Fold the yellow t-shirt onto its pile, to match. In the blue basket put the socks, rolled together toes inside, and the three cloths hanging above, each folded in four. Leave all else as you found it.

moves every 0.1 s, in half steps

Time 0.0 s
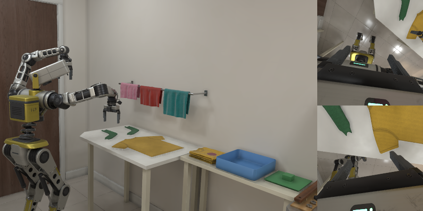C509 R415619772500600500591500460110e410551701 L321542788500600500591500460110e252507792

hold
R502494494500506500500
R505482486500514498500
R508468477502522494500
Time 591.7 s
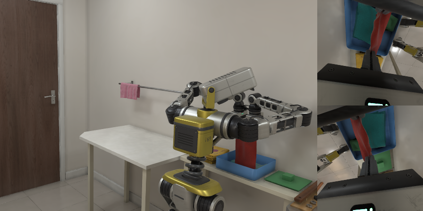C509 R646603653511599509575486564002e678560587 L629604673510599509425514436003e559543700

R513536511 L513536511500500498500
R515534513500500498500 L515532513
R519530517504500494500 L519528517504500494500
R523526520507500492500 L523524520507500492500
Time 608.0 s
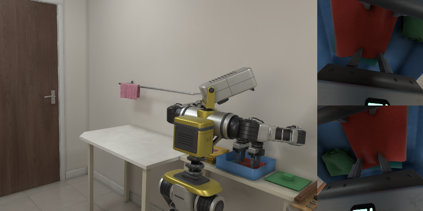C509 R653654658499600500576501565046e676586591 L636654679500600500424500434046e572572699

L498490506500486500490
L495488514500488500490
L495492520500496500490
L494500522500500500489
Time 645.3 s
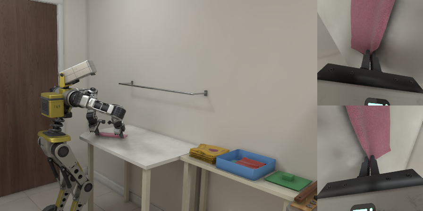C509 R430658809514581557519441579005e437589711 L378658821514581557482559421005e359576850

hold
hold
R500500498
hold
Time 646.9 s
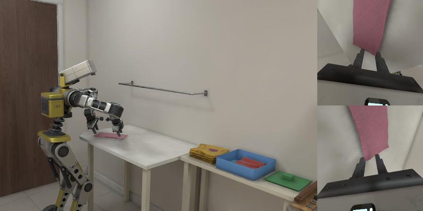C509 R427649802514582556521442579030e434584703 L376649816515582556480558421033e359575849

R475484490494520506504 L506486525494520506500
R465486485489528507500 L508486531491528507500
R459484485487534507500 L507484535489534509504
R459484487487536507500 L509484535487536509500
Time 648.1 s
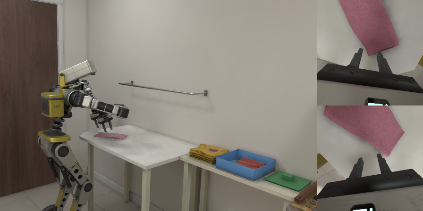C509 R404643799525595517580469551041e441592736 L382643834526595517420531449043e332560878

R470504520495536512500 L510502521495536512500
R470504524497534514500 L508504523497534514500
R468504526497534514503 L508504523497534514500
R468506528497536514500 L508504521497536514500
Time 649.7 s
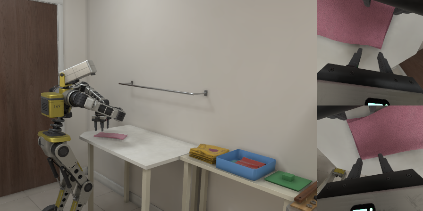C509 R381649818500600499598500479047e430604767 L387649845500600500402500521046e331565880

R497510490502500500500 L497508486
R493522481 L492518473
R493528483 L492526471e515504491
R497528490500502502500 L495528482e513508493
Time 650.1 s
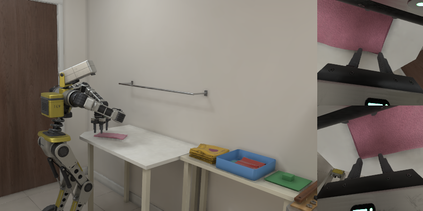C509 R380654816500600500598500479047e430606764 L386653841500600500402500521046e333566879

R498530496 L499532492
R498530498500500500500 L500532498
R500518500 L500522502
R500506500 L498508500
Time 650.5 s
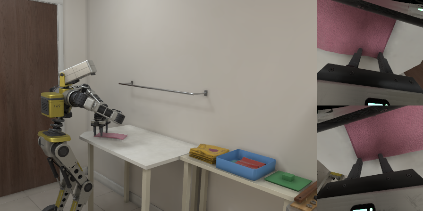C509 R380658815500600500598500478047e429608763 L385659840500600500402500521046e334569878

R500500500502500500497
R500500500500500500496
hold
R500500500500500500503
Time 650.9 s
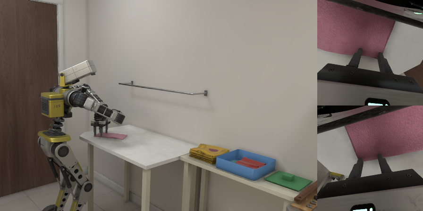C509 R380659815500600500598500478043e429608762 L385658840500600500402500521046e334569878

hold
R500500500
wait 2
L500502500
R500504500 L500504500
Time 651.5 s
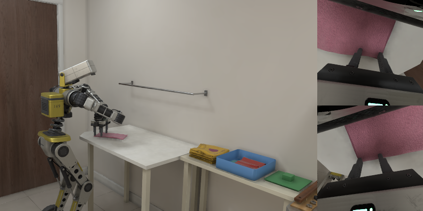C509 R380658815500600500598501478046e429608762 L385658840500600500402500521046e334569878

R500506500 L500506500
R500506500 L500508500
R500506500 L500508500
L500508500
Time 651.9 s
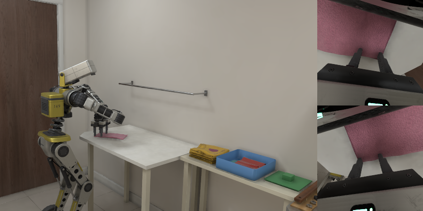C509 R380659815500600501598501478046e429609762 L385660840500600500402500521046e335570878

R500504500
L500506500
hold
R500504500
R500504500500500500493 L500506500500500500494
hold
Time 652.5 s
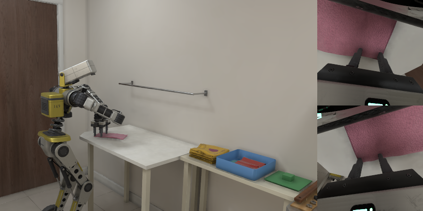C509 R380660815500600501598500478045e429609762 L385660840500600500402500521040e335570878

hold
hold
R500506500500500500495 L500506500500500500494
hold
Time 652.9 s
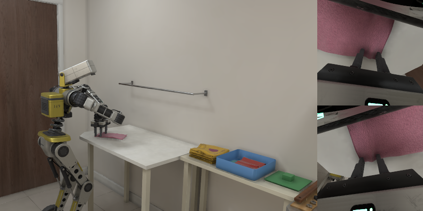C509 R380660815500600501598500478035e429609762 L386660840501600500402501521034e335570878

R500504498
hold
R500504500498500502495 L498506500500500502495
hold
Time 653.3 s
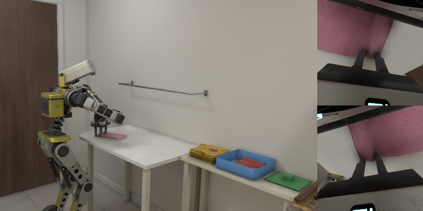C509 R380660815500600501598501478030e429609762 L385660840500600500402500521029e335570878

hold
hold
R500504498500500500494 L500508500500500500495
hold
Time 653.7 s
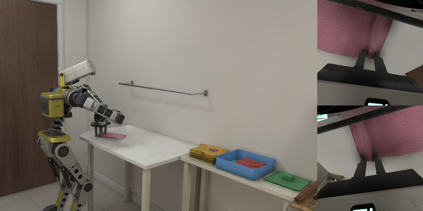C509 R380660815500600501598500478025e429609762 L386660840501600501402500521025e335570878

L498506500
R500506500
R500506500498500500495 L498506500498500500494
hold
hold
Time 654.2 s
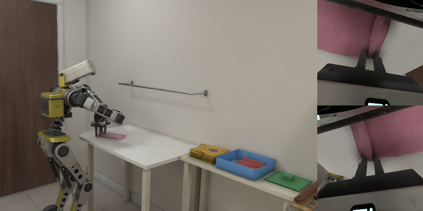C509 R380660815500600501598500478020e429609762 L385660840501600500402501521020e334570878

L500508500500500502500
R500504498500500500494 L500508500500500502494
hold
R500506498 L498506500
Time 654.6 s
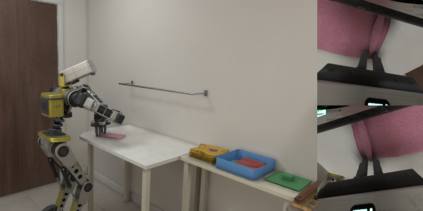C509 R380660815500600501598500478016e429609762 L386660840500600500402500521015e335571878

hold
R500506498498500502494 L498508502500500500494
hold
hold
hold
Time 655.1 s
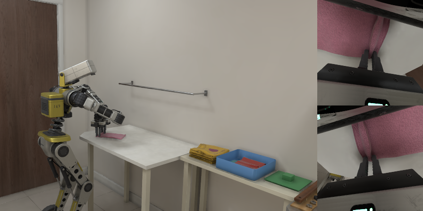C509 R380660815500600501598501478013e429609762 L386660840501600500402501521012e335571878

R500506498498500500493 L498506500500500502494
R500506498498500500493
L500508502
hold
R500506498500500500495 L500508502500500500495
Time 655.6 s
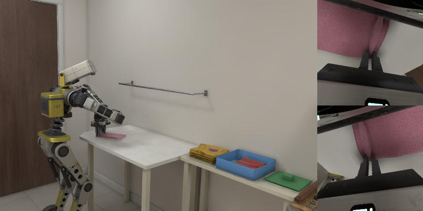C509 R380660815500600501598500478010e429609762 L385660840500600500402500522009e335571878

hold
hold
hold
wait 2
R506486496496500502504 L504488500500498500504
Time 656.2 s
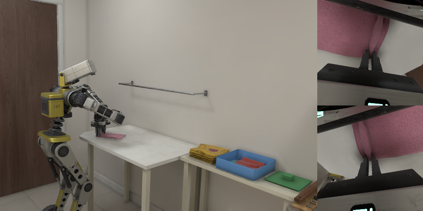C509 R380660815500600501598500478010e429609762 L385660840500600500402500522009e335571878

R512464495496500500500 L510466499
R523442494496498494500 L520442497500498496500
R533426490495496490504e523442512 L531424494499496490500
R539418489495494486500e531408514 L536418495497494486500
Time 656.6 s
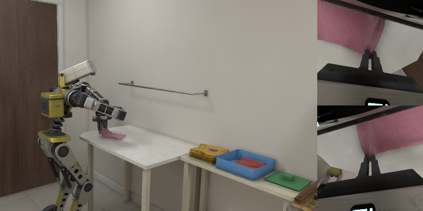C509 R385646814505600499598495480009e432602763 L390646839505600499402505519009e334565878

R543418489495492484500e529398510 L536420495497492484500
R543418489497488484500e524396502 L534418495497488484500
R543418489497484486500e519394493 L531414492499484486500
R545414487497482488500e515396481 L529408492499480486500e496476496
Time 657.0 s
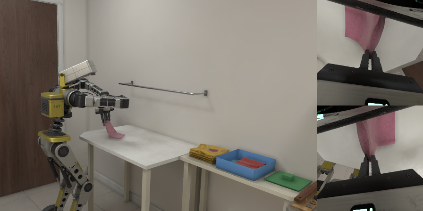C509 R395628812516599498598484490009e438579764 L397628837516599499402516510009e331557878

R545412485497480488500e510400471 L525406492501478486500e491448489
R541414489499478488500e504418468 L520410495499476486500e489438483
R537420493499476488500e498428470 L518416495501474488500e489446485
R532430502499474490500e496436476 L512428503501472490500e489460487
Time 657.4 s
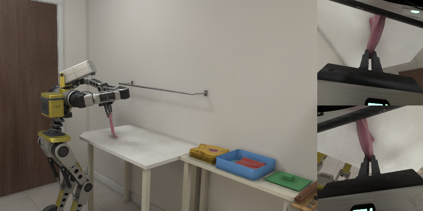C509 R403610810525597502597475506008e439561757 L402610836525597502404526493009e329547876

R527440514499472490500e495452484 L507438509501470492500
R520448522501468492500e494472494 L501448514502466494500
R518450529502464494500e496482496 L495452518502464496500
R517454535502462496500e496486498 L488454523502464496500
